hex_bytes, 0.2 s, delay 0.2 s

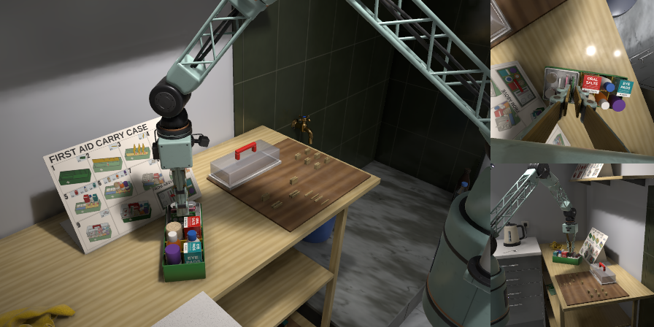R -182 723 946, 0 100 0, 12 0 -99, 12. Camera 847, 0 52 85, 100 0 0

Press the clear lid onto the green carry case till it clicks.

8187D57427FE8057F1C74
